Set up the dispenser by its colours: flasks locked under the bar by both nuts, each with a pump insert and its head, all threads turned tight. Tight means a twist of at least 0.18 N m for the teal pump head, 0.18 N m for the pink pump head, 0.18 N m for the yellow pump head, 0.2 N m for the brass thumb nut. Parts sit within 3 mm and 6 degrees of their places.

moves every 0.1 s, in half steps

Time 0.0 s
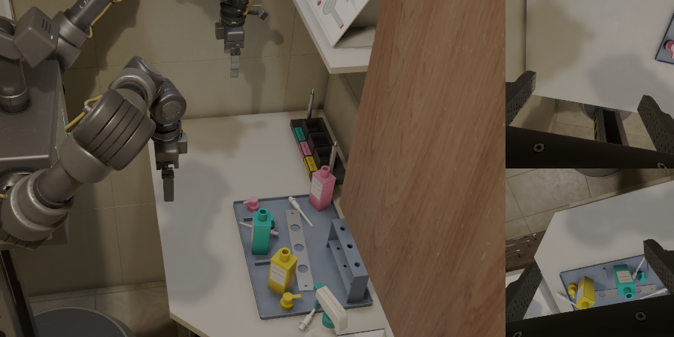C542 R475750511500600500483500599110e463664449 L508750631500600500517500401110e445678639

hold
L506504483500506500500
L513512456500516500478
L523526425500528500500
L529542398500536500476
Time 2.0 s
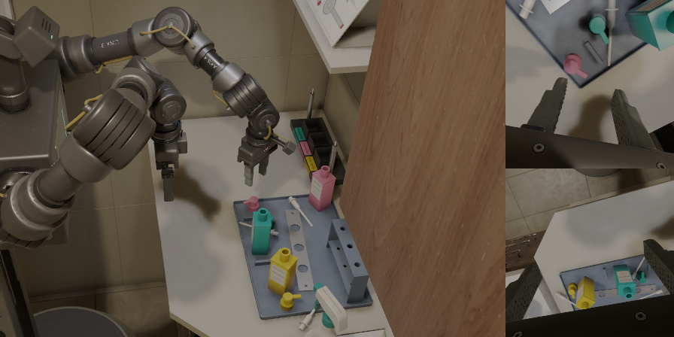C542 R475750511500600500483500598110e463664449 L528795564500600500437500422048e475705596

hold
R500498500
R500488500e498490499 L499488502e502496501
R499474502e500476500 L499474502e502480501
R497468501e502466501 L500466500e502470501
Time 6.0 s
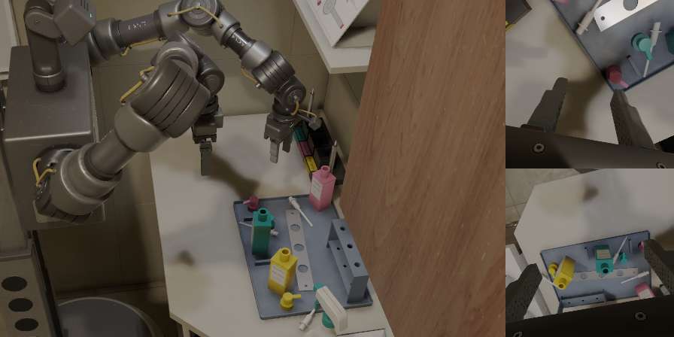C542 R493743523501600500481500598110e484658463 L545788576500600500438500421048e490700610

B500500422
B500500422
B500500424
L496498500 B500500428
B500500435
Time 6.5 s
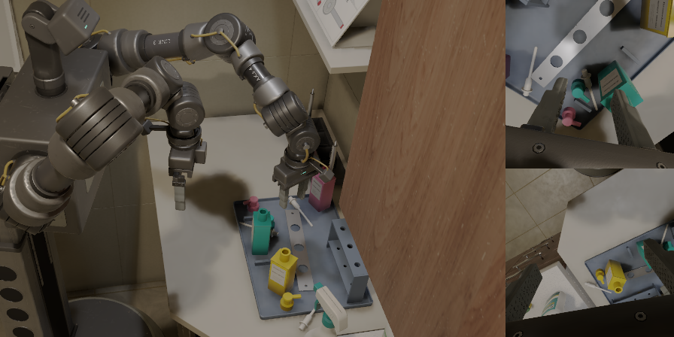C542 R486744499500600500507500600110e459658442 L550789538500600500420500440048e506700582

B500500443
B500500451
B500500461
R501500503 L500500504 B500500473
B500500484
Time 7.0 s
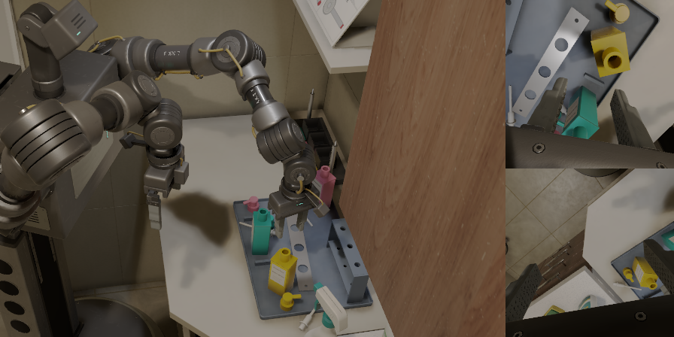C542 R477744484500600500524500597110e441658433 L547789512500600500411500454048e512700563

R501500503 L500498504
R502500504
hold
hold
hold
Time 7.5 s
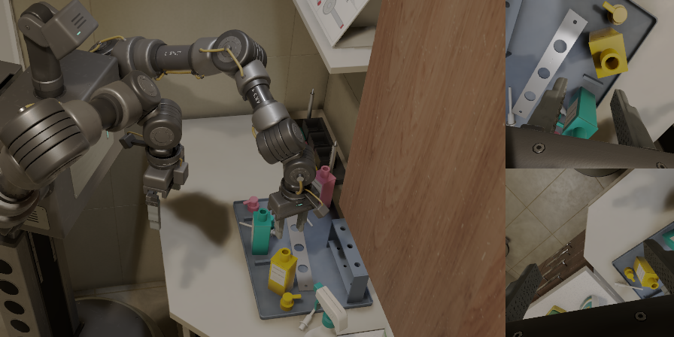C542 R477744485500600500525500597110e440658433 L547789512500600500411500455048e512700562

L483490525
L466482556
L450486589
L441498604
L448512590e512484592
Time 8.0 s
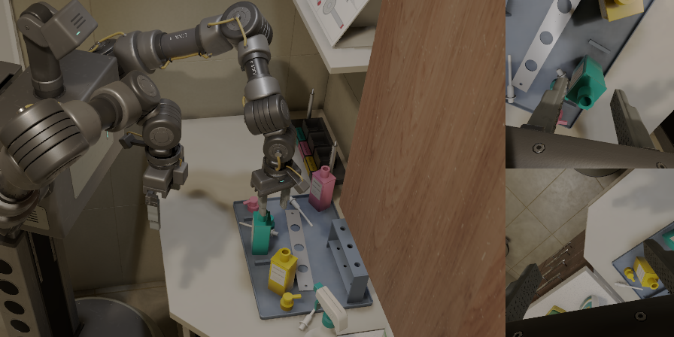C542 R477744485500600500525500597110e441658432 L536787530501600499411500455048e516694583

L462518561
L480514530502502501500
hold
L498500499
hold
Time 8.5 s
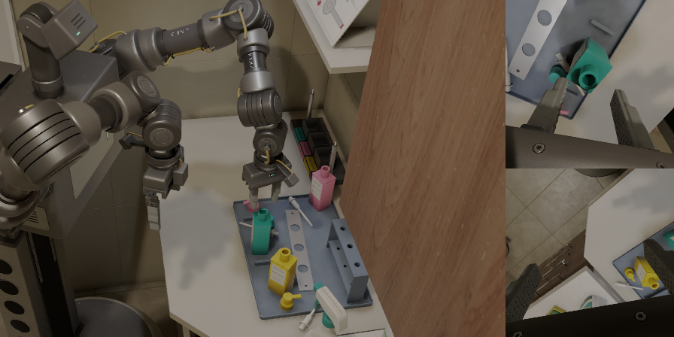C542 R477744484500600500525500597110e441658432 L532789536500600500410500456048e517693591

L499504502
L502524501
L501544498
L501550498
L500546500
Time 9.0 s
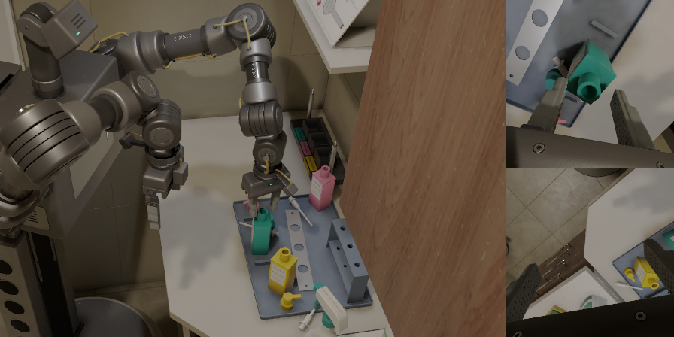C542 R477744484500600500525500597110e441658433 L532798536500600500410500455048e519698589

L500536500
L499526502
L500512500
hold
hold
L500498500500500500494
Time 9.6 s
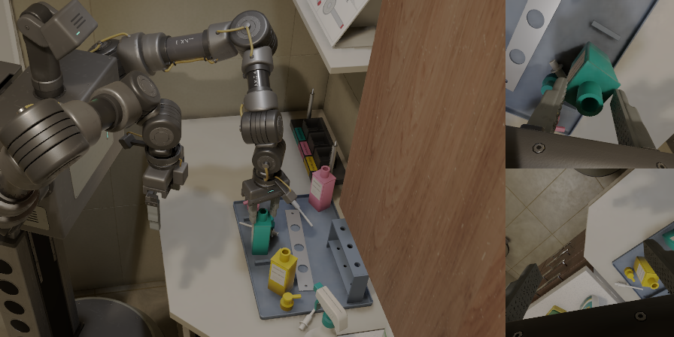C542 R477744484500600500525500597110e441658433 L532803536500600500410500456048e521702589

hold
L499500502
hold
hold
L500500500500500500494
hold
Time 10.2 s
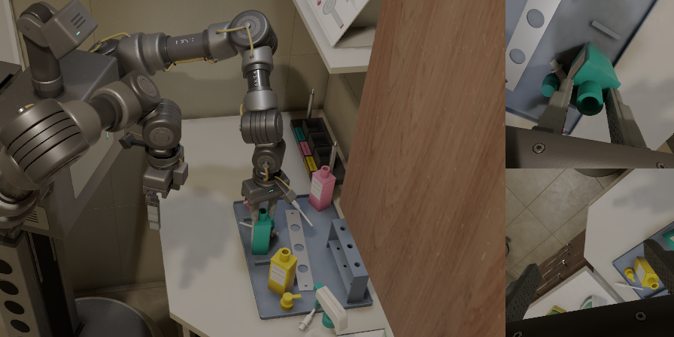C542 R477744484500600500525500597110e441658433 L532803536500600500410500456036e521702589

L500500500500500500494
hold
L498498499500500500494
hold
L500500500500500500494
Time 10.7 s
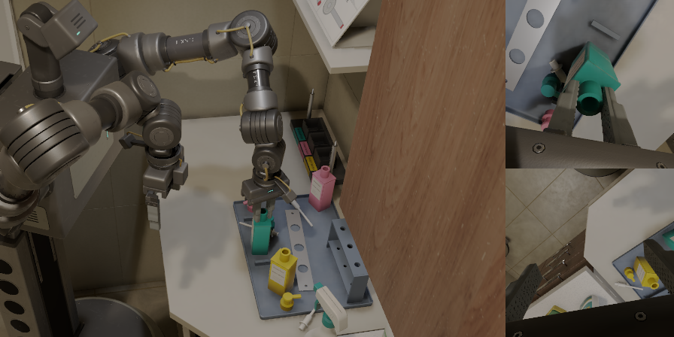C542 R477744484500600500525500597110e441658433 L532803536500600500410500455025e521702589

hold
L500500500500500500494
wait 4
L498468503e490472508
L497434512e483450520
L491412537500498500500e478438548
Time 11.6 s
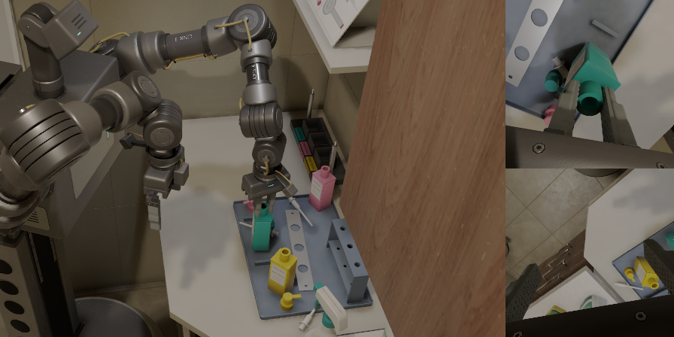C542 R477744484500600500525500597110e440658433 L532796537500600500410500456024e519697591

L485406566e473434575
L484414588499496502500e468440595
L486430604499494502500e466452606
L492450617502494501500e464468612
L498466623502496501500e464482612
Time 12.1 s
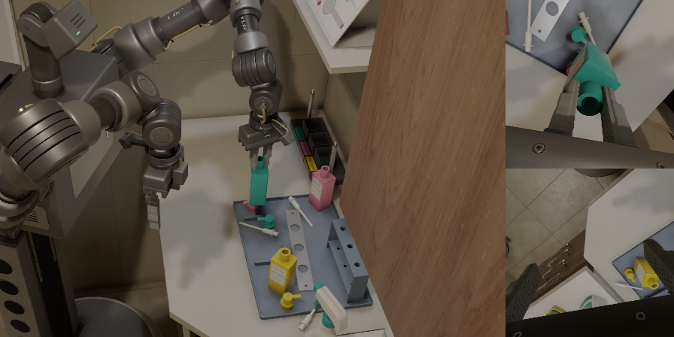C542 R477744485500600500525500597110e441658432 L529776560500600499412500452024e510683616

L508486625502496501500e467500608
L518504624502496501500e471514602
L532522620502494501500e476528589
L544532616e481534577
L553538609501496498500e488544565
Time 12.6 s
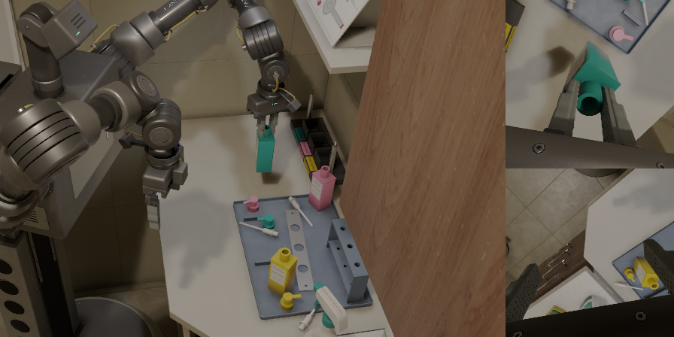C542 R477744485500600500525500597110e440658432 L535778593499600499414499449024e503688642

L557540605501496498500e494554560
L562536606501496498500
L566530606501496498500
L571518607501496498500
L572506605501496498500
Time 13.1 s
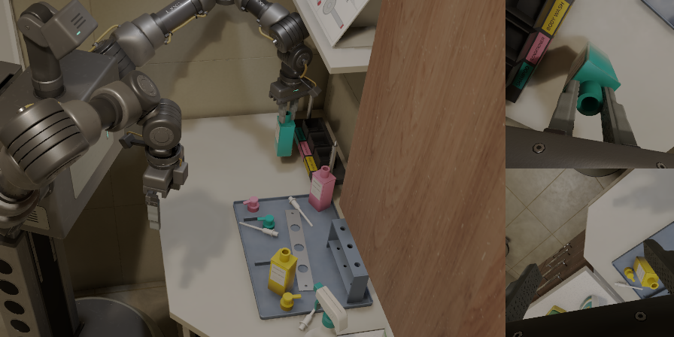C542 R477744485500600500525500597110e440658432 L550786618500600499416499446024e502699653

L573494603503496499500
L573484603503496499500
L574478601
L572482598501498498500
L557498575
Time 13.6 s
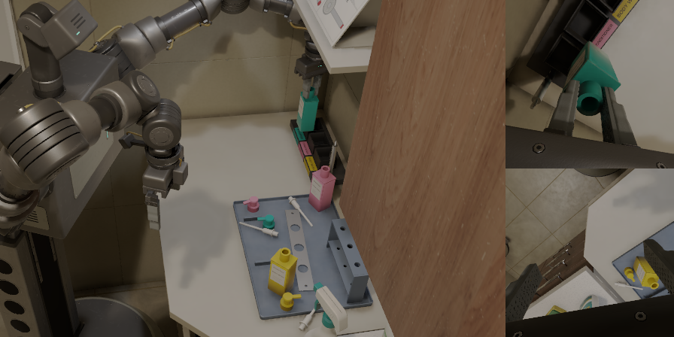C542 R477744485500600500525500597110e440658433 L568783646499600499418499443024e509703645

L542516547
L522516521
hold
L500498500
hold
